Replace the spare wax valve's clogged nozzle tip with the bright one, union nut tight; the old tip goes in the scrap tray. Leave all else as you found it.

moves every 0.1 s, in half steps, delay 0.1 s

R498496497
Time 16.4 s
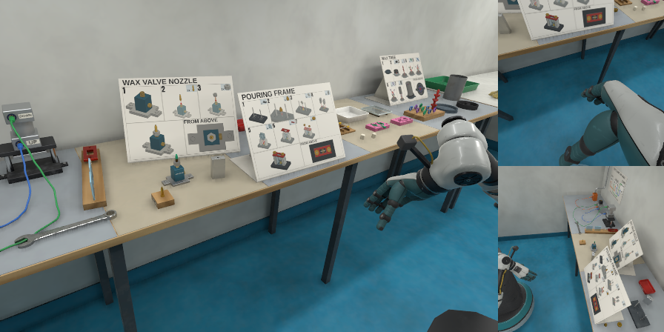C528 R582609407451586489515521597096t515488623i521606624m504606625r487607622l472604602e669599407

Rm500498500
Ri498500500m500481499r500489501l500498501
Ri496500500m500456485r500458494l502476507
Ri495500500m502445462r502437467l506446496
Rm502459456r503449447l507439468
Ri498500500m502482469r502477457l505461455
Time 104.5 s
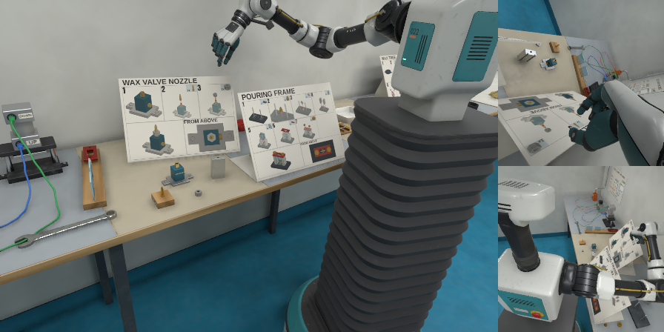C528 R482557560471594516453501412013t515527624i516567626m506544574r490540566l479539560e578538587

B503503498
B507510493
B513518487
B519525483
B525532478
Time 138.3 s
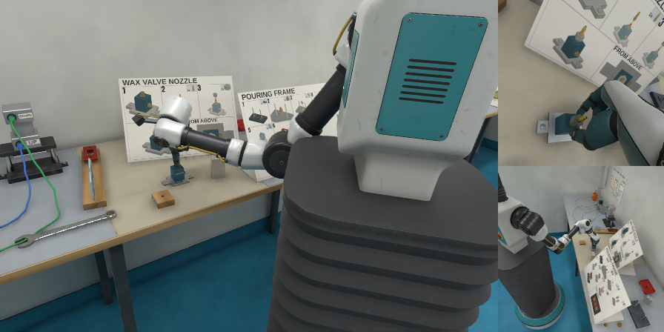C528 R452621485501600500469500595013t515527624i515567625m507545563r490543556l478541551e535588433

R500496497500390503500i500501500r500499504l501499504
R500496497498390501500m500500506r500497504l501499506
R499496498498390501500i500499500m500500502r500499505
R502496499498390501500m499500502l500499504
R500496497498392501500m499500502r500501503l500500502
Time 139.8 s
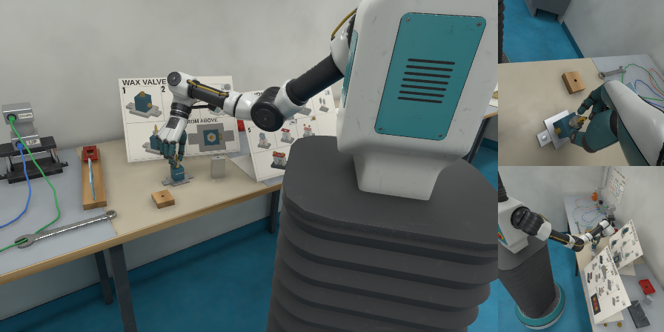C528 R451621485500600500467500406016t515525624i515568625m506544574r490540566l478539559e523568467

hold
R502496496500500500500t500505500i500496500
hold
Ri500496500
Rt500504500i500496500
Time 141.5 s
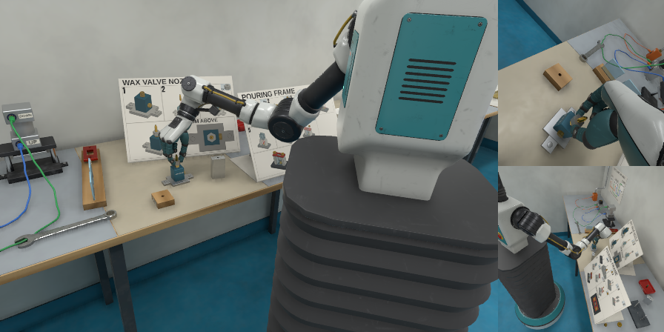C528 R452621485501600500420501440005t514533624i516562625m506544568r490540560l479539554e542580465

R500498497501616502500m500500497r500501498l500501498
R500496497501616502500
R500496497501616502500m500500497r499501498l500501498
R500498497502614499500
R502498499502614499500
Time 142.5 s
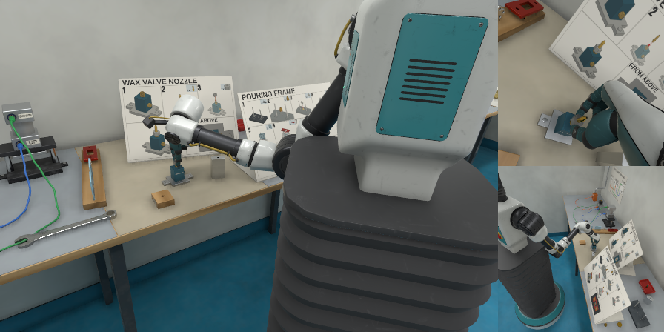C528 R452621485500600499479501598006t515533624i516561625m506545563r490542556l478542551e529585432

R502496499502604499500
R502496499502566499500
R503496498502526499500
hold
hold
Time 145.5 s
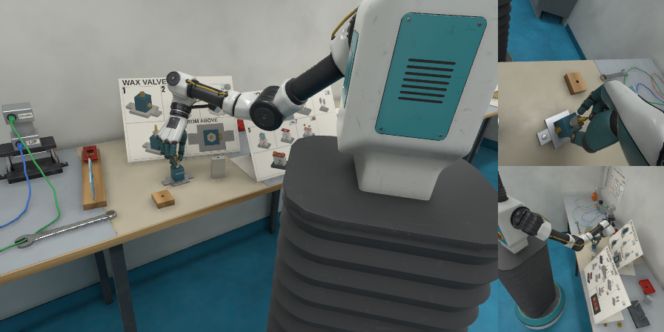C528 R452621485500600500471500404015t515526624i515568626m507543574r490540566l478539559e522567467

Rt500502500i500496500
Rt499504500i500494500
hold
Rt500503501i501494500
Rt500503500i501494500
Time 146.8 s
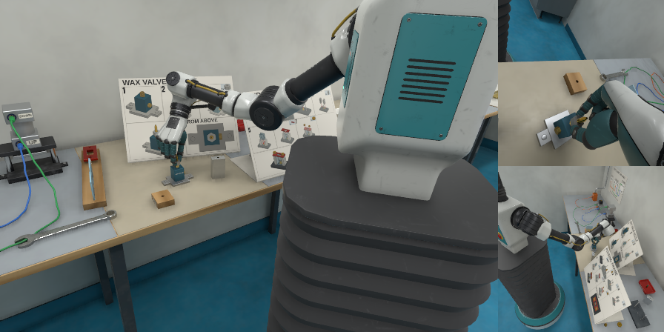C528 R452621485500600500468500405005t515532624i516560626m507544571r490540563l479539556e524569467

R504496499500596500500m500500497r500500497l500500498
R504496499500610500500m500500497r500500497l500500498
R503498498501614502500
R503498498501616502500t503513496m500500497r500501498l500501498
R503498498501616502500
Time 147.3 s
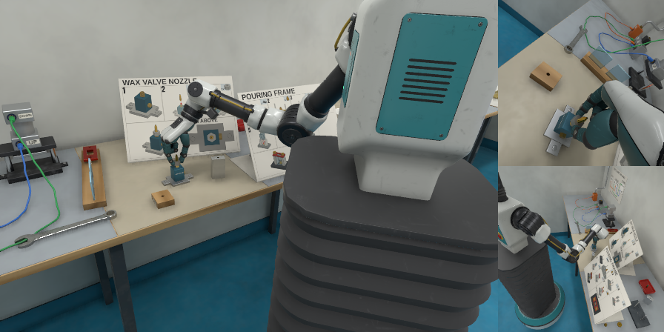C528 R452621485501600500407501462005t513532624i516561626m507544566r490540559l479540553e546583462

R503498498500616500500
R503496498502618499500t504513496m500501498r499501499l500501499
R503498498502616499500
R503498498503618498500
R502498496503616498500r500501499
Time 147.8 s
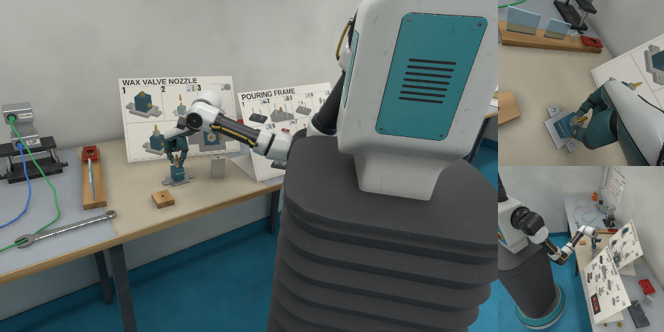C528 R452621485500600499418501558006t515532624i516561626m507545563r490541557l478542551e543590440

R502498496503618498500
R502498496502616499500
R502498496502618499500
R502496496500616497500
R502496496500594497500
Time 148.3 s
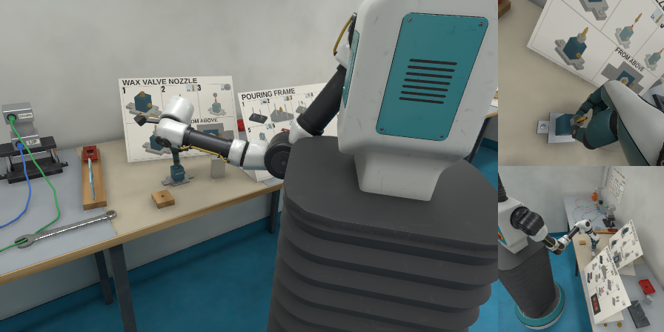C528 R452621485499600500505500600006t515532624i516560626m507545563r490542556l478542551e523582432

R502496496502550499500
hold
hold
R502496496
R502496496499498498500t501510497i502488496r500501499
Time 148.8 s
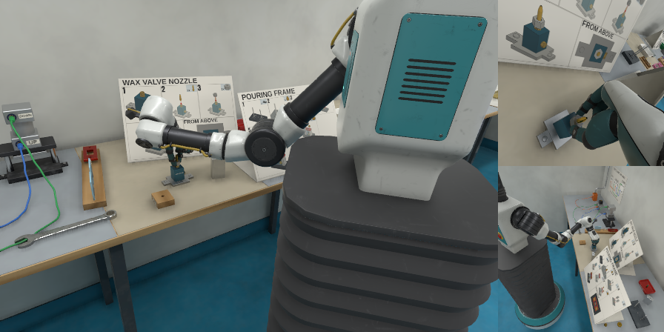C528 R452621485500600500537500593006t516532624i516560626m507545563r490542556l478542551e518578432

R501496494499486498500t500503499i500496499r500501500
R499496496500468500500t500499500i500501500r500499500
R501496494500436500500t500497500i500503500r500499500
R502498496500408500500t500495500i500504499
R503498498500392500500t500494500i500505499m500498503r500500503l500499501
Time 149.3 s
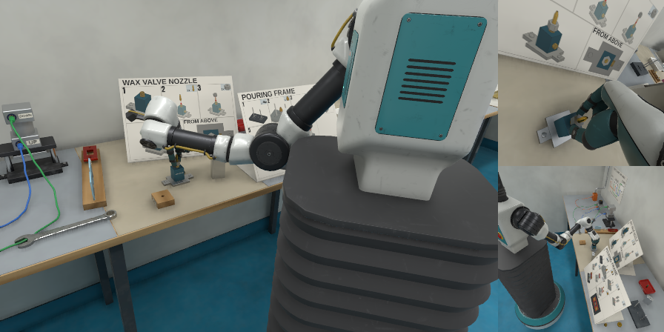C528 R452621484501600500507500600010t516530624i516565626m507545563r490542556l478542551e527584431

R502496499500390500500t499497500i499505499m500499507r500499504l501498505
R500496500501390502500m500498508r500499508l500499504
R500496500500392503500i499500500m499500506l500499503
R502496499498390501500i500498500m499501505l500500502
R502496499500390500500m500500502r500500502
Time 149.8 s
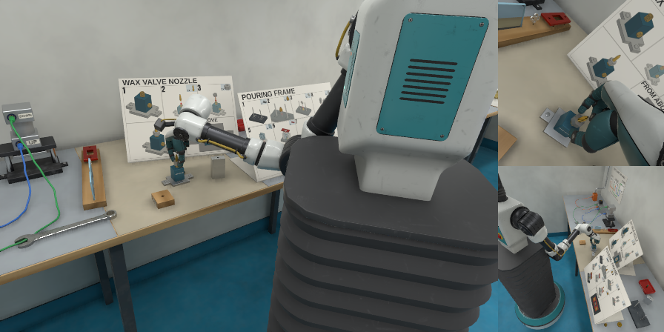C528 R452621484501600500423500564015t515526624i515570625m506543571r490540564l478540556e544590442

R502496499500388500500m500500502l500500502
R500496497498390501500m500500501r500500501
R500496497497390500500m500501501l500500502
R500496500497390500500
R500494500497392500500
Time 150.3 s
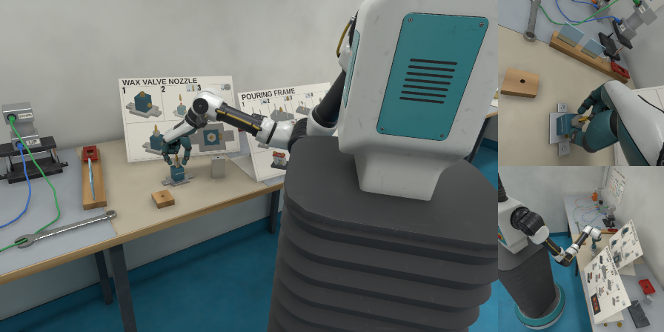C528 R452621484501600501404501473015t515526624i515569625m506543574r490540566l478540559e545583463

R500494500497390500500l501499501
R500494497497394500500
R502494499497400500500
R502494496499430498500
R502494496499468498500
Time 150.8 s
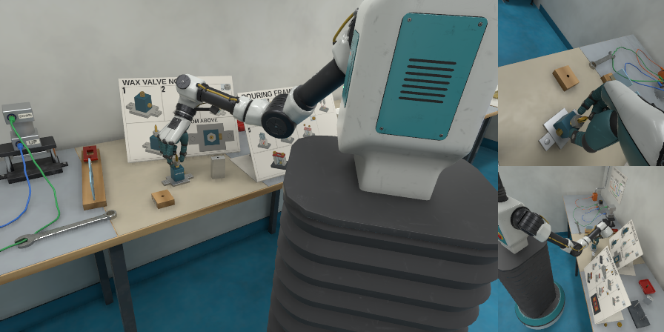C528 R452621485500600501455501411015t515526624i515568625m506544574r490540566l479539560e527571467

hold
hold
hold
hold
Rt500503500i500497500
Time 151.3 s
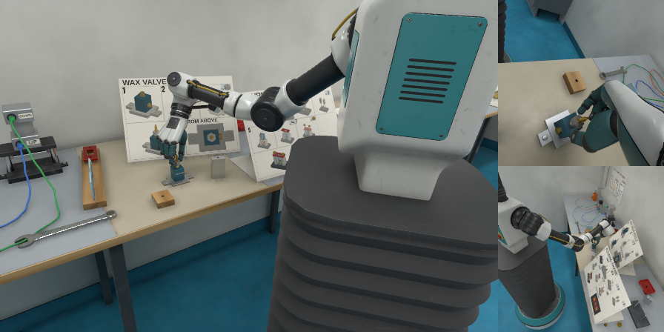C528 R452621485500600500467500405015t515526624i515568625m506544574r490540566l479539560e522568466

Rt500504500i500496500
Rt500504500i500496500
Rt500504500i500496500
Rt500503500i500496500
Rt500499500i500496500
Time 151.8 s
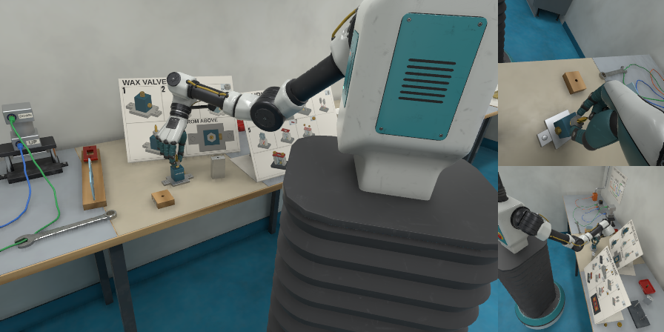C528 R452621485501600500467500405008t515530624i515564625m506544574r490540566l479539560e522568466

Ri500496500
Rt500504499i500497499
Rt501510498i501492497m500500498r500500498l500501498
Rt501515496i502488495m500500497r500500497l501500497
R502496499500502500500i502487496m500500497l501500497
R502496499500532500500m500500497r500500497l501500497
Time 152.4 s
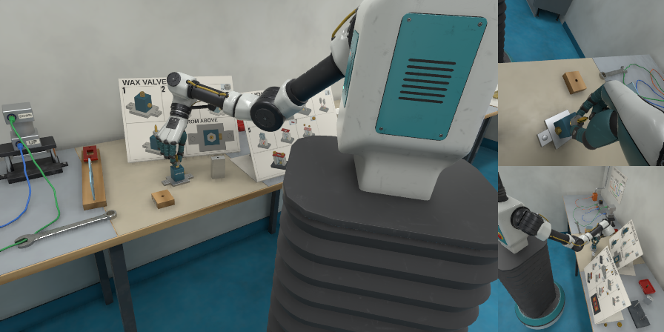C528 R452621485501600500467500406005t515532624i516561625m507544572r490540563l479539557e522568466

R502496499501570502500m500500497r500500497
R503496498501598502500m500500497r500500497l500500498
R503496498501610502500m500500497r500500497l500500498
R502496499500614500500
R500496497501614502500t503512496m500500497r500501497l500501498
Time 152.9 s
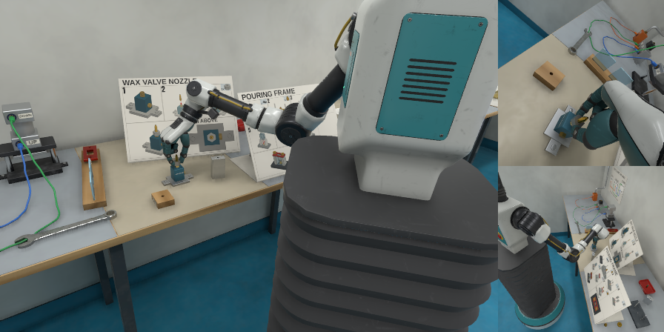C528 R452621485501600500410501457005t513532624i515561625m507544567r491540559l479539554e543581464

R500496497501616502500
R502496496501616502500m500500497l500501498
R502496499503616500500m500500497r499501499
R502496499502618499500
R502496496502616499500
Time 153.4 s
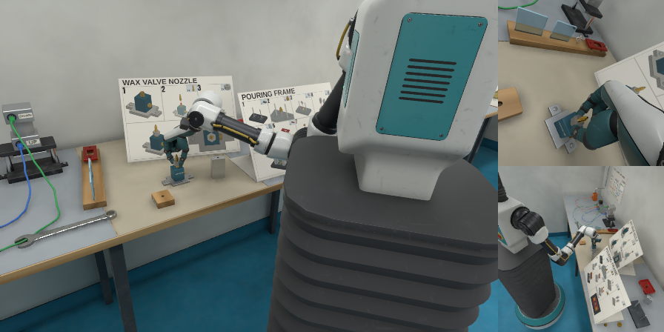C528 R452621485500600499415501552005t515532624i515561625m507544563r490541557l479541551e545590444

R502496496503616498500m500501500r500501499l500501499
R502496496503616498500
R502496496503616498500
R502496496502616499500
R502496496502614499500
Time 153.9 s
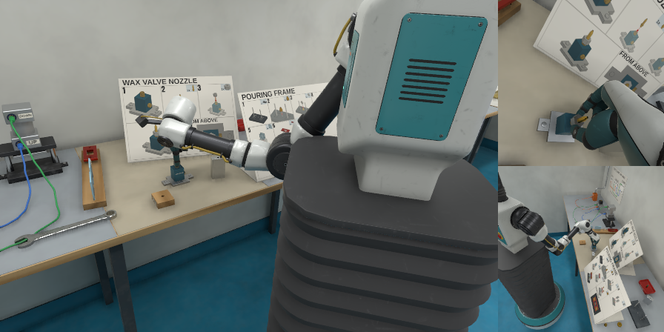C528 R452621485500600499498501600006t515533624i515561625m507545563r490542556l478542551e527584432

R502496496502586499500
R502494496502546499500
hold
hold
R502496496499496498500t502511497r500501500
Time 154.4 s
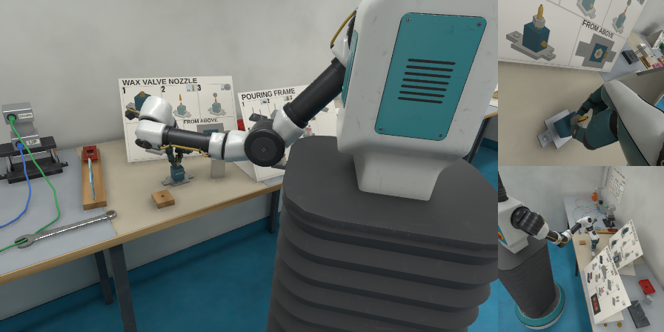C528 R452621485500600500537500593006t515532624i515561625m507545563r490542556l478542551e518578432

R502496496499484498500t501505499i501494498
R500496497500468500500t499500500i500501500r500499500
R500496497500436500500t499498500i500502500r500499500
R500496497500408500500t499496500i500504500
R503496498500394500500t500495500i500503500
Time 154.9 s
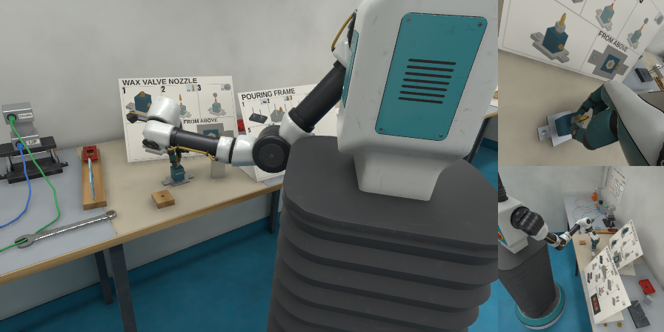C528 R452621484501600500497500600010t515530624i515565626m507545563r490542556l478542550e527584431

R502496499501392502500
R502496499501390502500t500499500
R502496499500390500500i500501500m500499503r500499502l500499501
R502496499498390501500t500499500m500499506r500499506l500499503
R500496500498392501500m500498507l501498506
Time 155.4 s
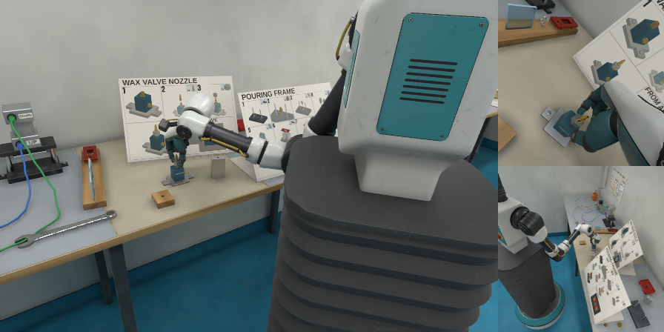C528 R452621484501600500417501556014t515527624i515568626m507544566r490541558l478541552e544590442

R502496499498392501500m499499506
R500496497498390501500m499500505r500500502l500500502
R500496497498392501500m500500502r500500502l500500502
R500496500497392500500m500500502
R500494500497390500500m500500502r500500502
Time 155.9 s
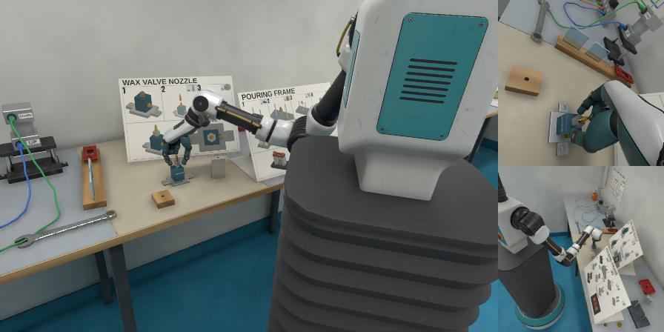C528 R452621484501600501406501467014t515526624i515568626m506543573r490541563l478539557e545583462

R500494500497390500500r500500502l500500502
R500494497497392500500m500501501
R500494497497400500500
R500492497497432500500r500500501
R502494496499470498500
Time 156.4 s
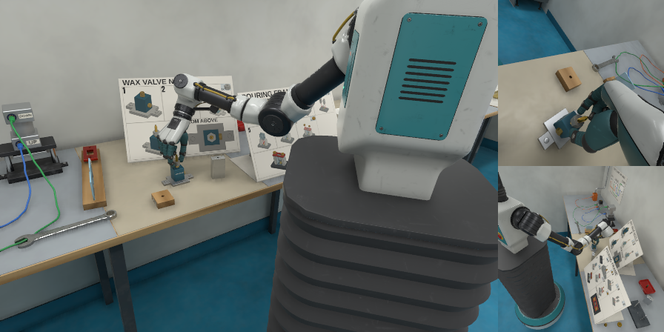C528 R451621484500600500462500407015t515526624i515568626m506544574r490541566l478539559e524569467

hold
hold
hold
hold
Rt500503501i500494500
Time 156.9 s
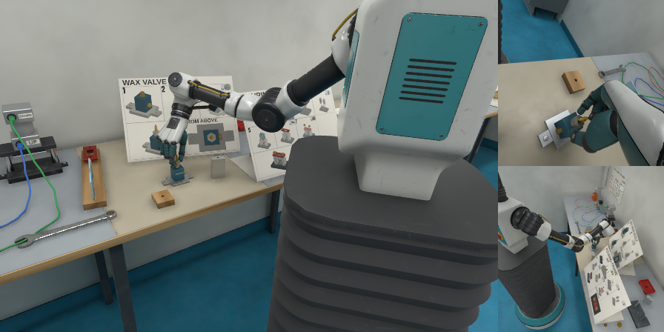C528 R452621485501600500465500406015t515526624i515568626m506544574r490541566l478539559e523569466

hold
Rt500504500i500493499
Rt500505500i501493500
Rt500505500
Rt500502499i500498499
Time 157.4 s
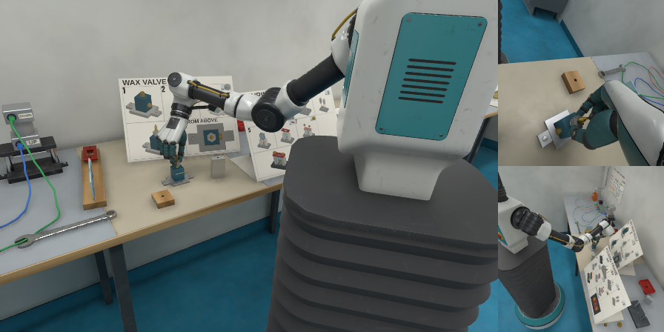C528 R452621484501600500465500406007t515530625i516561627m506544574r490541566l478539559e523569466

Rt501507498i501493497m500500498r500500499l501500499
Rt501512496i502488495m500500497r500500497l501500497
R502496499501504502500t501514496i502486495m500500497
R502496499501538502500t501514496i502485495m500500497r500500497
R502496499501578502500m500500497r500500497l500500498
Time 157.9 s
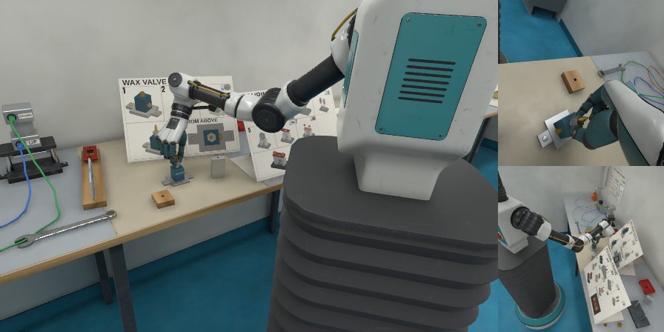C528 R452621484500600500462500407006t515531624i516560625m506544571r490541563l479540557e524569466

R503496498500604500500m500500497l500500498
R503496498500610500500m500500497r500500497l500501498
R502496499500614500500
R500496497501614502500t503513496m500500497r500500497l500501498
R500496497501614502500
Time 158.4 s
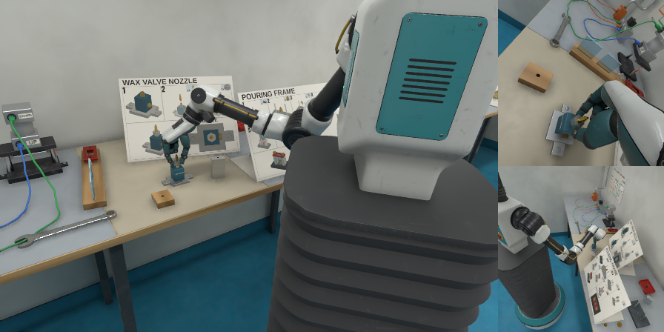C528 R452621485501600500404501472005t514532624i515561626m507544567r491540559l479540554e544582463

R503496498503614500500m500500497r499501498l500501498
R503496498503616500500
R503496498502614499500m500501498r500501499l500501498
R502496496502614499500
R502496496502614499500r500501499
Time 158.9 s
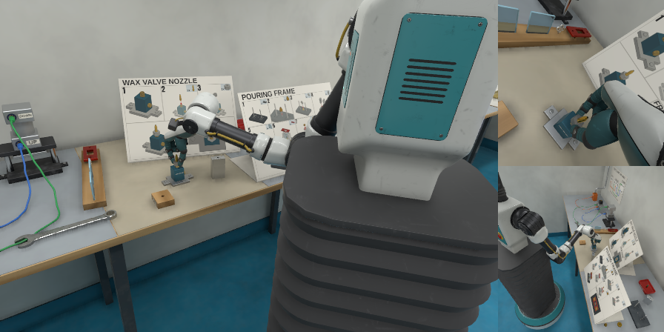C528 R452621485500600499424501565006t515532624i515561626m507545564r490541557l478542551e544590442

R502496496503614498500
R502496496503614498500
R502496496500616497500
R502496496500612497500
R502496496500580497500
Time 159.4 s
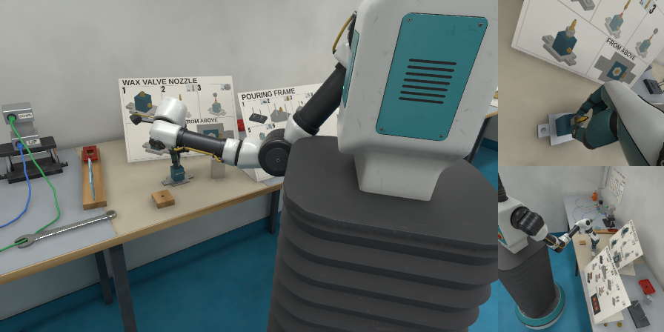C528 R452621485500600500522501598006t515532624i515561626m507545563r490542556l478542550e522581432

R502494496502536499500
hold
hold
R502496496500484500500t501511497i502487496r500501500
R500496497500466500500t500505499i501495499
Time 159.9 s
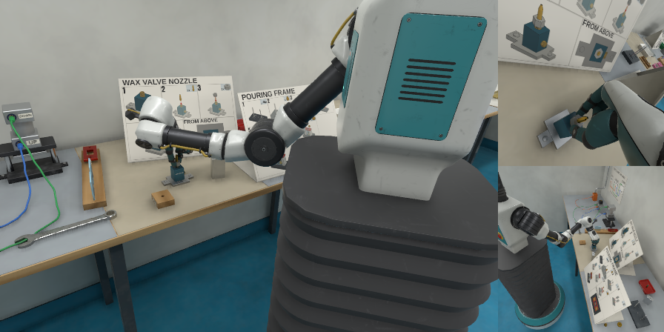C528 R452621485500600500534500594006t516532624i515561626m507545563r490542556l478542550e519578432

R502496496500436500500t500499500i500501500r500499500
R502496496500410500500t499497500i500502500r500499500
R503496498500394500500t499495500i499504500
R502496499500390500500t499494500i500506499m500498503r500500503l500499503
R500496500500392500500t500496500m500500504r500499504
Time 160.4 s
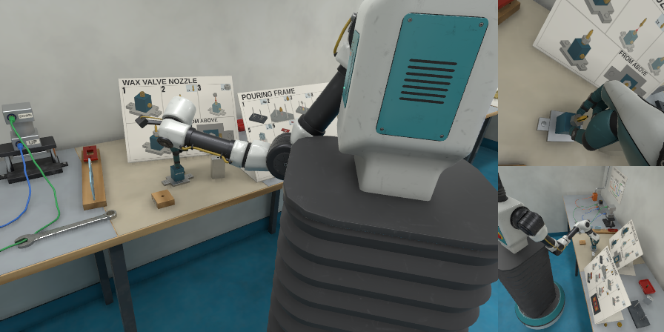C528 R452621485501600500461501592013t515527624i515567626m507545564r490542557l478542551e535588433

R499498498501392502500i500503499m500499507r500497505l501498506
R500496497501392502500i499500500m500500506r500499506l500499503
R502496499500392500500i500499500m500500503
R502496499500390500500m499500502r500501503l500500502
R502496499497390500500m499500502r500500502
